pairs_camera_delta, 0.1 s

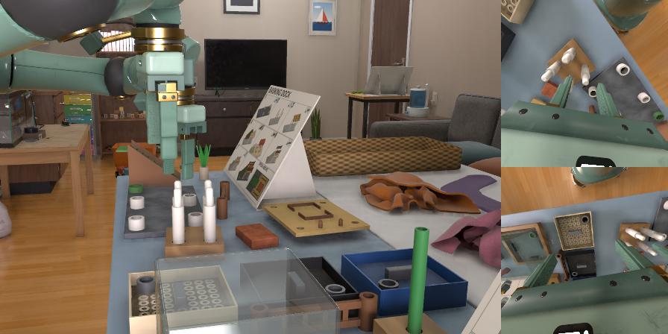R -123 -34 716, -1 98 21, -32 -20 93, 110. L -134 5 958, -1 98 21, -71 -16 68, 46. Base. Camera 360, 0 -98 -21

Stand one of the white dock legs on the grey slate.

L: position x=-1 y=+15 z=+6 rotation rx=+0.0 ry=-0.3 rz=+0.0 | base forward=+0 left=+0 turn_left=+0.0
